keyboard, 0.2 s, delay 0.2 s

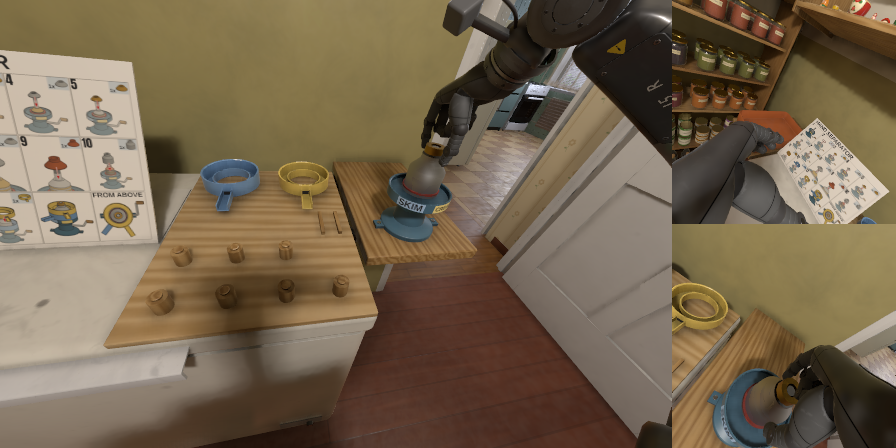R 193 138 394, 0 100 1, -12 -1 99, 37, tips 15 13 124, 16 85 125, 7 44 74, -10 40 66, -21 39 59. L -364 -93 -96, 6 46 88, 100 1 -8, 96, tips 15 12 123, 21 -106 124, 4 -106 125, -13 -107 122, -28 -104 102. Base. Head -20 24. Camera 330, 6 64 77, 100 -10 0

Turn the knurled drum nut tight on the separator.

R> x15 index 0 -3 -1
